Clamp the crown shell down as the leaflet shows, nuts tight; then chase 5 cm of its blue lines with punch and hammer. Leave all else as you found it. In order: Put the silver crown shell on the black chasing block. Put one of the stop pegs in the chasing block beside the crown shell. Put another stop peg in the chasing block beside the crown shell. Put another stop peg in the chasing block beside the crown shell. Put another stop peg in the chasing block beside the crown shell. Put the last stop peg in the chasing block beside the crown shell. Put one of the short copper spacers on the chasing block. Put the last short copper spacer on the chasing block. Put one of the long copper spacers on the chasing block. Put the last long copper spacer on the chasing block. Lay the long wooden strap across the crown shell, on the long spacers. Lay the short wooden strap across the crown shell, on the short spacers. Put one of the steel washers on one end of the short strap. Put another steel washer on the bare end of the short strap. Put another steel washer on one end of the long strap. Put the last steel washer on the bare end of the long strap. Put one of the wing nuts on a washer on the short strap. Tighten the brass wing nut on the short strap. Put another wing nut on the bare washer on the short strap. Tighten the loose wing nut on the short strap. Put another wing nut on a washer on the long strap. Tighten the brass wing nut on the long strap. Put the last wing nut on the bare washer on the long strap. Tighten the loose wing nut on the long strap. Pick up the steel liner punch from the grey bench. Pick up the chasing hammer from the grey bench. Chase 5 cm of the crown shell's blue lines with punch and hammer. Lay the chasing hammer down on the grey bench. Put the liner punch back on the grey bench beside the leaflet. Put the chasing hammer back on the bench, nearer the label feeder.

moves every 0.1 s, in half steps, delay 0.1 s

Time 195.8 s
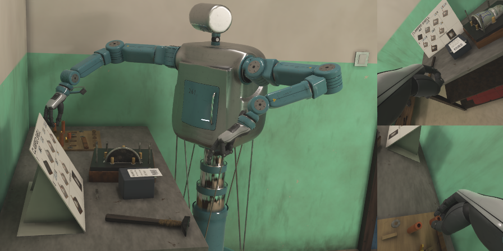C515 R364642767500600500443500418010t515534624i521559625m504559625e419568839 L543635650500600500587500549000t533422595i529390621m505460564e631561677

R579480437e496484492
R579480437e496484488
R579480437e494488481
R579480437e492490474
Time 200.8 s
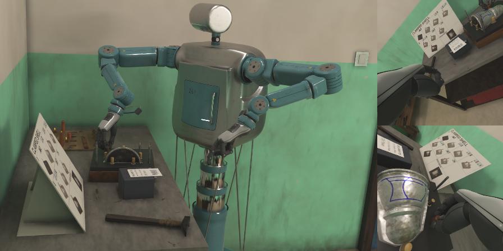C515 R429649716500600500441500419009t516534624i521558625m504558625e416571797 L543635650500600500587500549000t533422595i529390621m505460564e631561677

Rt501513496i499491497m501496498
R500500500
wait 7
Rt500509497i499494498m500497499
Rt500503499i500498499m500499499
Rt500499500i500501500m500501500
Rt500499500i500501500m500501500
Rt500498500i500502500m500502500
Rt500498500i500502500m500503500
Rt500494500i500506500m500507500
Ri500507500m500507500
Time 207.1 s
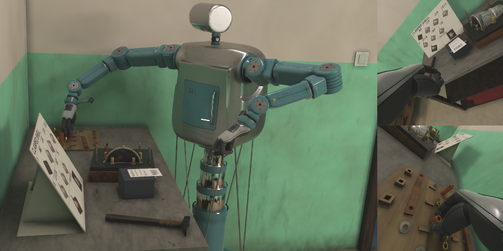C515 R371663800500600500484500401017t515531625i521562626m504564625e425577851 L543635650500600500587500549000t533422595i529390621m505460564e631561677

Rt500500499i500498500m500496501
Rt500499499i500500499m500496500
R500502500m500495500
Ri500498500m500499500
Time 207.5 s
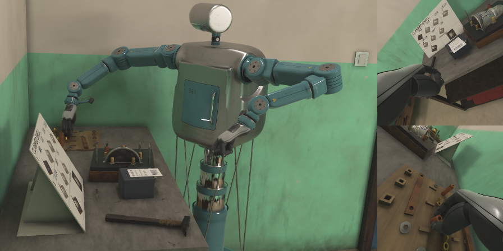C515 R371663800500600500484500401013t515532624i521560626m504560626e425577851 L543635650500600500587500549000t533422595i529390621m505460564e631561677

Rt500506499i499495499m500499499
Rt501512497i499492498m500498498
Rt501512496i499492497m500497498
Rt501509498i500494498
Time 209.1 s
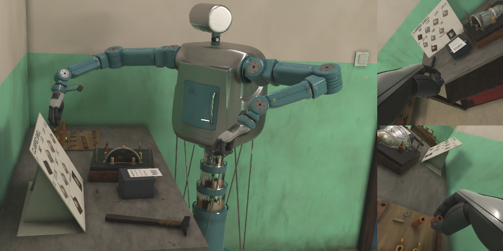C515 R364642767500600500484500401010t515533624i521558625m504559625e418574834 L543635650500600500587500549000t533422595i529390621m505460564e631561677

R537478407
R561480417
R578482434e498476499
R590486449t501510497i499493497m500497499
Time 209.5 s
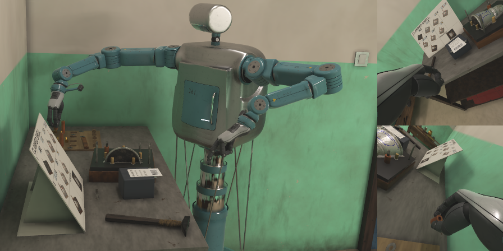C515 R371637747501600501483501401010t515533624i521558625m504559625e416573825 L543635650500600500587500549000t533422595i529390621m505460564e631561677

R598488462t501511497i499492497
R602488470t501512496i499491497m500496499
R604488470
R603490472
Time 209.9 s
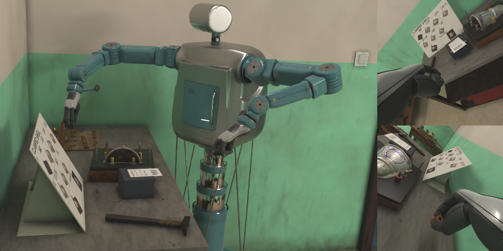C515 R389635739500600501484500401010t515533624i521558625m504558625e416568828 L543635650500600500587500549000t533422595i529390621m505460564e631561677

R605490473501502498500e498488493
R603488472e496488480
R603490472e495492477
R603490472
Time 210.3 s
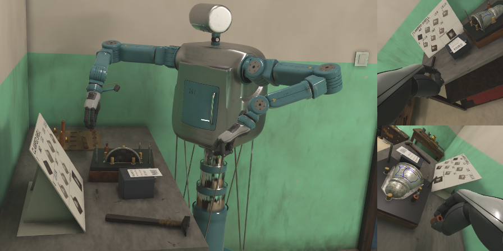C515 R413632732500600501483501401009t515534624i521558625m504558625e415566826 L543635650500600500587500549000t533422595i529390621m505460564e631561677

R604490470
R604490470
R603490472
R603490472e499500430
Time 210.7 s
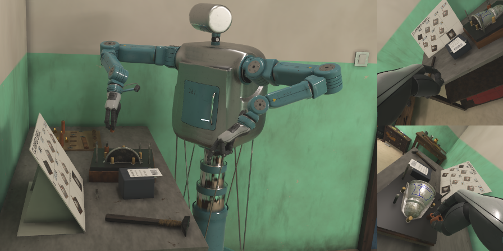C515 R436630726500600501483501402009t515534624i521558625m504558625e414567817 L543635650500600500587500549000t533422595i529390621m505460564e631561677

R600494474e504502421
R596502474e507506420
R575514480
R542528489
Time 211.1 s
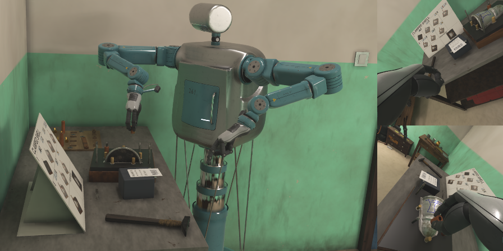C515 R454629721500600501483501402009t515534624i521558625m504558625e415567801 L543635650500600500587500549000t533422595i529390621m505460564e631561677

R516528497
R504516501t500508498i500494498m501498499
R500504500
hold
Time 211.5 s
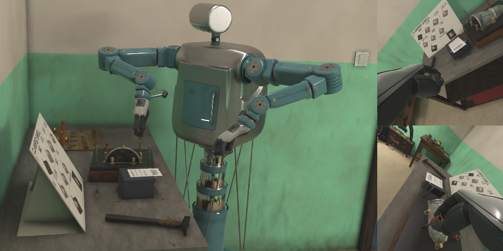C515 R463634720500600501483501402010t515534624i521558625m504558625e416571796 L543635650500600500587500549000t533422595i529390621m505460564e631561677

Rt501508498
hold
R498504499
R498510499
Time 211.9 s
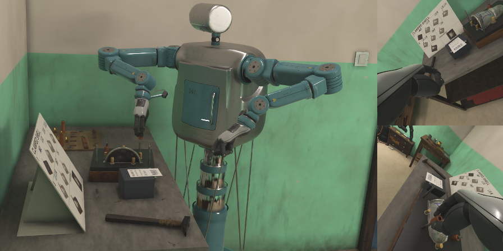C515 R462634719501600501483501402010t515533624i522558625m505559625e416571796 L543635650500600500587500549000t533422595i529390621m505460564e631561677

R496512499
R496512499
R496510501
R497508501
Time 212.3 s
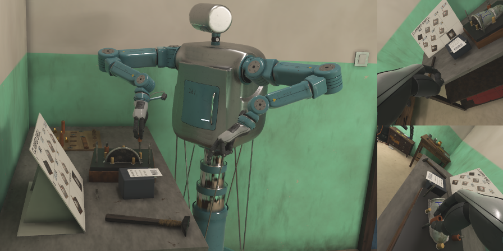C515 R462636719501600501483501401010t515533624i522558625m505559625e416573796 L543635650500600500587500549000t533422595i529390621m505460564e631561677

R498506499
R501506498
hold
R502506501t502509498
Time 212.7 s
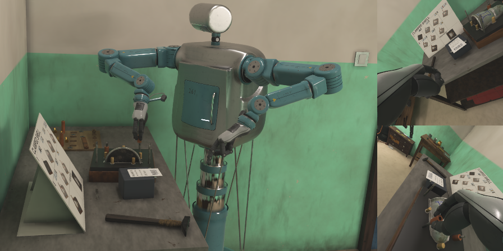C515 R462637719500600500483500401010t515533624i522558625m505559625e416573796 L543635650500600500587500549000t533422595i529390621m505460564e631561677

Rt502510497i499493498m500497499
R500500500t502512496i499491497m500496498
hold
hold
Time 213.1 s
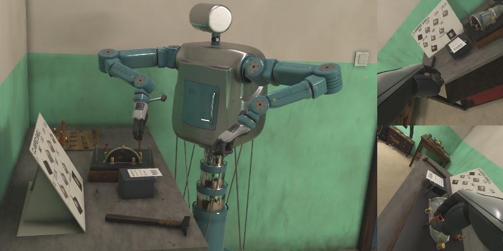C515 R462637719500600501483501401010t515534624i521558626m504559625e416574796 L543635650500600500587500549000t533422595i529390621m505460564e631561677

hold
hold
hold
Rt501509497i499493497m500498499
R501498503496500499500t501508498i499494498
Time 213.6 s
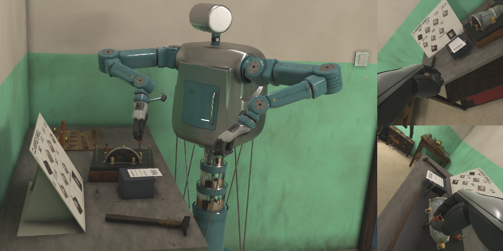C515 R462637719501600501483501402009t515534624i521558626m504558625e416574796 L543635650500600500587500549000t533422595i529390621m505460564e631561677

R502496505494502500500
R502498505
R501502503498500499500
R500504500
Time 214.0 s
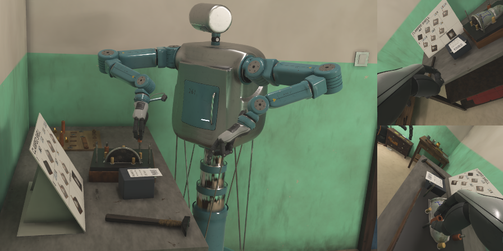C515 R462637720501600498482498402010t515533624i521558626m504559625e416574797 L543635650500600500587500549000t533422595i529390621m505460564e631561677

R498504499
R498504499
R500504500
R500506500
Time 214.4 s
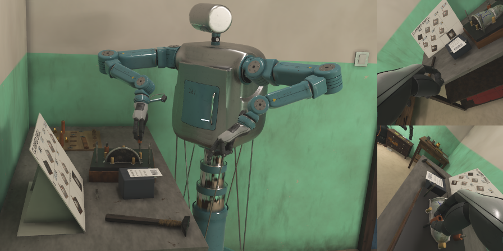C515 R462638720501600497482498402010t515533624i521558626m504559625e416575798 L543635650500600500587500549000t533422595i529390621m505460564e631561677

R500510500
hold
hold
hold
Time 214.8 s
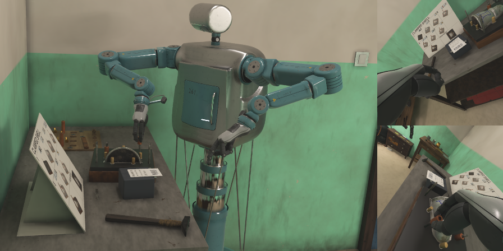C515 R462640720501600498482498402010t515533624i521558626m504559625e416576798 L543635650500600500587500549000t533422595i529390621m505460564e631561677

R500508500
R500518500
R500526500
R500532500
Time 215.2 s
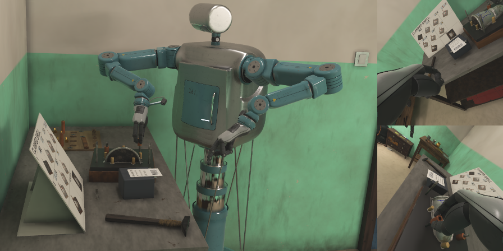C515 R462642720501600497482498402010t515533624i521558626m504559625e416577798 L543635650500600500587500549000t533422595i529390621m505460564e631561677

R500532500
R500530500
R500526500
R500522500
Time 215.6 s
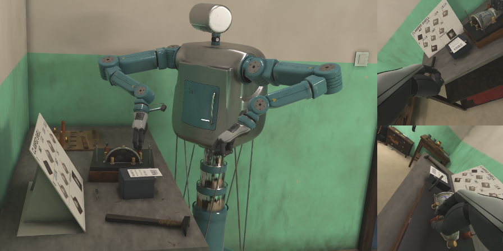C515 R462649720501600498482498402010t515533624i521558626m504559625e417582798 L543635650500600500587500549000t533422595i529390621m505460564e631561677

R500514500
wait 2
Rt500505499i500496499m500499500
Rt501500500i500499500m500499500
Rt500499500i500501500m500501500
Rt500499500i500502500m500502500
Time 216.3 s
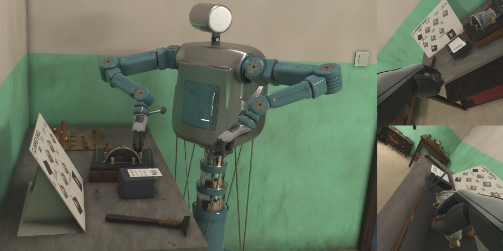C515 R462651720501600497482497402011t515532624i521558626m504559625e418584798 L543635650500600500587500549000t533422595i529390621m505460564e631561677

Rt500498500i500503500m500503500
Rt500497500i500503500m500503500
Rt500494500i500508500m500507500
Rt500496500
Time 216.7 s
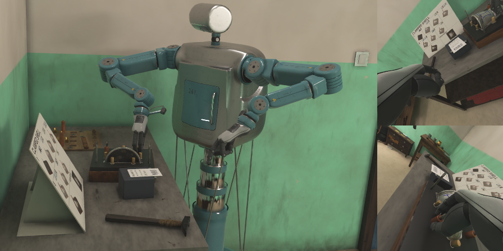C515 R462651720501600497482498402018t515529624i521562626m504562625e418584798 L543635650500600500587500549000t533422595i529390621m505460564e631561677

hold
hold
Rm500501500
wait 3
R500480500t500497500i500502500m500503500e496482499
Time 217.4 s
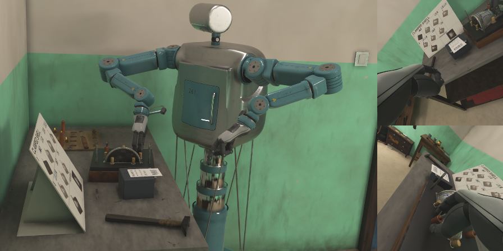C515 R462651720501600498482498402027t515526624i521568626m504568625e418584798 L543635650500600500587500549000t533422595i529390621m505460564e631561677

R499456502e494466500
R495430502t500498500m500502500e492454506
R487418508e490446518
R456438523e485450554
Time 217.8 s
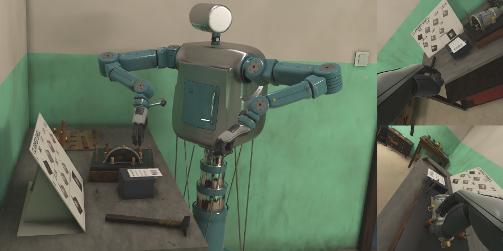C515 R462643720501600497482498402032t515523624i521570626m504571625e417578798 L543635650500600500587500549000t533422595i529390621m505460564e631561677

R427472540
R408496551502498501500
R405508554
R406510552
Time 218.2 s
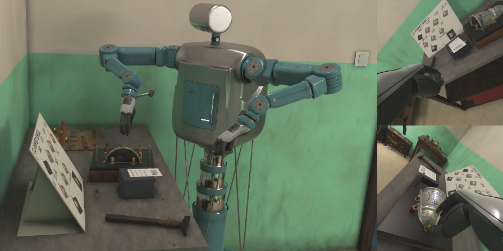C515 R445635729501600498483498401032t515523624i521570626m504571625e414570814 L543635650500600500587500549000t533422595i529390621m505460564e631561677

R406512552
R406514552e515488573
R406512552502500501500
R406512552
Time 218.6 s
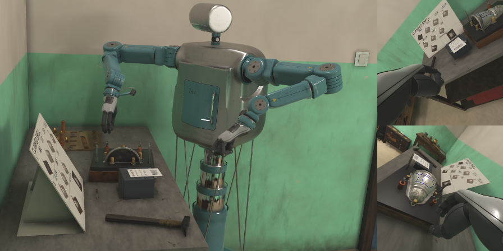C515 R425637740501600498483498401032t515523624i521570626m504571625e417569832 L543635650500600500587500549000t533422595i529390621m505460564e631561677

R406512552
R405512554502498501500
R405512554
R406512552
